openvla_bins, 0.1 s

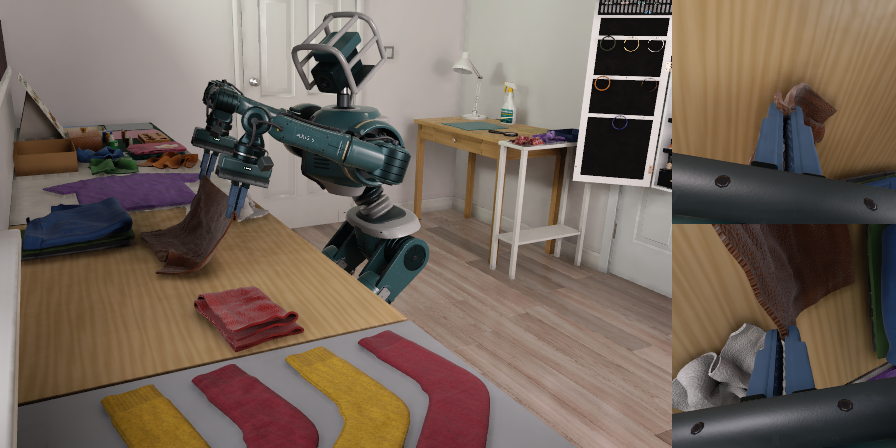R -355 -131 1654, -30 93 19, -89 -21 -40, 5. L -227 -25 1347, -28 94 18, -89 -19 -41, 4. Base. Camera 1337, 1 -95 -30

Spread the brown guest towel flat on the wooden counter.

125 119 125 126 124 132 15 128 118 126 127 124 132 0 128 128 128
